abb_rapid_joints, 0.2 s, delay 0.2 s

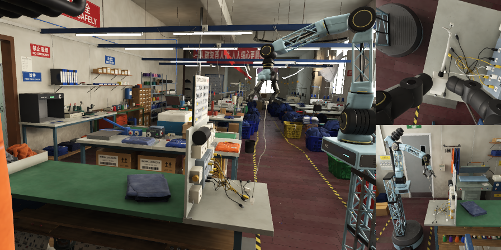R joints -82 3 -110 113 12 72 -32, 491 -161 619, 1 18 -98, 100 0 1, 17, tips 0 -20 176, 30 95 176, 0 20 177, -30 107 171. Torso joints 709. Base. Camera 876 1412 702, 4 -99 -15, -100 -5 3
MoveAbsJ [-81.9,2.6,-109.8,113.4,12.4,72.5,-32.2], vmax, fine, tool0;
g_MoveTo 17.1;
Set_thumb [0.0,-20.0,175.7];
Set_index [30.3,94.6,176.1];
Set_middle [0.0,20.4,176.9];
Set_ring [-30.3,106.7,171.2];
Set_torso [709.2];
Set_base [0.0,0.0,0.0];

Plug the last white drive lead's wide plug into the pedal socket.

MoveAbsJ [-81.1,-0.5,-109.5,112.5,11.2,73.4,-32.0], vmax, fine, tool0;
g_MoveTo 1.9;
Set_thumb [0.0,-10.5,172.5];
Set_index [30.3,93.7,176.1];
Set_middle [0.0,7.4,172.7];
Set_ring [-30.3,107.7,170.2];
Set_base [-0.2,0.0,0.0];
